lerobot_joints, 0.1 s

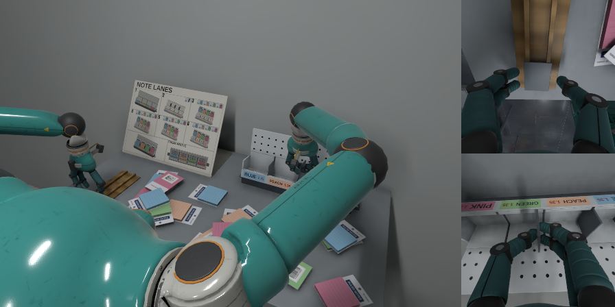R joints 104 53 -92 70 93 -65 -49, 665 -221 113, 33 0 -94, 0 100 0, 0, tips 0 -8 145, 12 8 146, -12 8 146. L joints 57 100 -55 125 -88 74 -50, 351 381 55, 0 2 -100, -6 -100 -2, 60, tips 0 39 146, 12 -38 147, -12 -38 146. Torso joints 464. Base. Camera -161 -363 690, 76 36 -54, 43 -90 -1
{"right_j1.pos": 104.5, "right_j2.pos": 53.2, "right_j3.pos": -91.9, "right_j4.pos": 70.0, "right_j5.pos": 92.8, "right_j6.pos": -64.6, "right_j7.pos": -49.4, "right_grip.pos": 0, "right_thumb_x.pos": 0.0, "right_thumb_y.pos": -7.5, "right_thumb_z.pos": 144.9, "right_index_x.pos": 11.5, "right_index_y.pos": 7.8, "right_index_z.pos": 146.4, "right_middle_x.pos": -11.5, "right_middle_y.pos": 7.6, "right_middle_z.pos": 146.1, "left_j1.pos": 57.5, "left_j2.pos": 99.6, "left_j3.pos": -54.6, "left_j4.pos": 124.9, "left_j5.pos": -88.4, "left_j6.pos": 74.3, "left_j7.pos": -50.3, "left_grip.pos": 47, "left_thumb_x.pos": 0.0, "left_thumb_y.pos": 39.1, "left_thumb_z.pos": 145.7, "left_index_x.pos": 11.5, "left_index_y.pos": -37.5, "left_index_z.pos": 146.5, "left_middle_x.pos": -11.5, "left_middle_y.pos": -37.7, "left_middle_z.pos": 146.4, "t1.pos": 464.2, "forward.pos": 0.0, "left.pos": 0.0, "turn_left.pos": 0.0}

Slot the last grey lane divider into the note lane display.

{"right_j1.pos": 104.0, "right_j2.pos": 52.9, "right_j3.pos": -91.5, "right_j4.pos": 69.5, "right_j5.pos": 93.2, "right_j6.pos": -64.2, "right_j7.pos": -50.1, "right_grip.pos": 0, "right_thumb_x.pos": 0.0, "right_thumb_y.pos": 11.9, "right_thumb_z.pos": 134.0, "right_index_x.pos": 11.5, "right_index_y.pos": -8.2, "right_index_z.pos": 138.9, "right_middle_x.pos": -11.5, "right_middle_y.pos": -7.5, "right_middle_z.pos": 138.7, "left_j1.pos": 56.6, "left_j2.pos": 98.9, "left_j3.pos": -55.2, "left_j4.pos": 124.3, "left_j5.pos": -89.6, "left_j6.pos": 73.5, "left_j7.pos": -50.3, "left_grip.pos": 48, "left_thumb_x.pos": 0.0, "left_thumb_y.pos": 38.8, "left_thumb_z.pos": 145.7, "left_index_x.pos": 11.5, "left_index_y.pos": -37.8, "left_index_z.pos": 146.5, "left_middle_x.pos": -11.5, "left_middle_y.pos": -37.6, "left_middle_z.pos": 146.5, "t1.pos": 464.2, "forward.pos": 0.0, "left.pos": 0.0, "turn_left.pos": 0.0}
